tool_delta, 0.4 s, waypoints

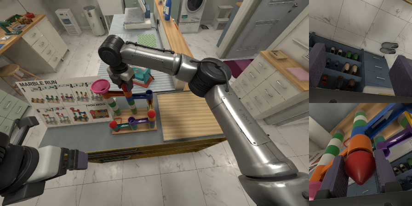R -137 370 332, 0 100 0, 91 0 -41, 40. L -238 313 0, 0 100 0, 95 0 31, 94. Base. Head -18 57. Camera 652, 0 84 54, 100 0 0

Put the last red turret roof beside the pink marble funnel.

R500500511500500500490 L500500500
